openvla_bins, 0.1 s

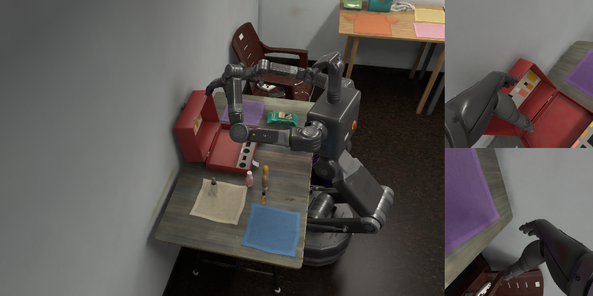R 163 -445 2402, 8 15 99, -100 5 7, 96, tips 15 -12 123, 21 106 124, 4 106 125, -13 107 122, -28 104 102. L -15 -282 1955, 4 71 71, 83 37 -42, 96, tips 15 12 123, 21 -106 124, 4 -106 125, -13 -107 122, -28 -104 102. Base. Camera 2257, -4 -71 -71

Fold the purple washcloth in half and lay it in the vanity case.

128 131 123 110 131 137 255 128 128 128 128 128 128 128 128 128 128 128 128 128 128 128 128 128 128 128 128 128 255 128 128 128 128 128 128 128 128 128 128 128 128 128 128 128 128 128 128
